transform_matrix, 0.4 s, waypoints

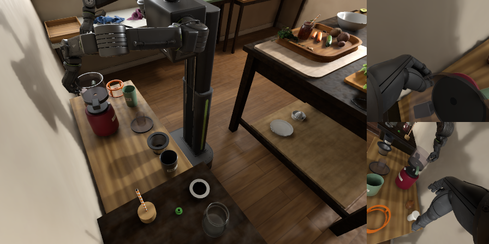R 373 -400 367, 8 12 -99, 57 81 14, 81, tips 13 -10 103, 18 89 104, 3 90 105, -11 90 102, -24 88 86. L 538 -57 309, -27 -1 -96, -96 -7 27, 0, tips 12 -34 104, 19 -44 105, 4 -45 105, -9 -36 47, -18 -35 43. Base. Camera 501 835 887, -35 -58 -73, -86 51 0
right matrix: -0.819 0.568 0.080 0.373 0.574 0.811 0.116 -0.400 0.001 0.141 -0.990 0.367; gripper: 0.081; thumb: 0.013 -0.010 0.103; index: 0.018 0.089 0.104; middle: 0.003 0.090 0.105; ring: -0.011 0.090 0.102; little: -0.024 0.088 0.086
left matrix: 0.069 -0.961 -0.266 0.538 -0.998 -0.068 -0.011 -0.057 -0.007 0.266 -0.964 0.309; gripper: 0.000; thumb: 0.012 -0.034 0.104; index: 0.019 -0.044 0.105; middle: 0.004 -0.045 0.105; ring: -0.009 -0.036 0.047; little: -0.018 -0.035 0.043
base: 0.000 0.000 0.000

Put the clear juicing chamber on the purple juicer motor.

right matrix: -0.823 0.562 0.081 0.373 0.568 0.816 0.106 -0.400 -0.007 0.133 -0.991 0.368
left matrix: 0.149 -0.953 -0.264 0.551 -0.989 -0.146 -0.031 -0.059 -0.009 0.265 -0.964 0.285; thumb: 0.015 -0.062 0.089; index: 0.016 -0.030 0.098; middle: 0.004 -0.030 0.096; ring: -0.009 -0.035 0.047; little: -0.018 -0.034 0.043
base: 0.000 0.000 0.001
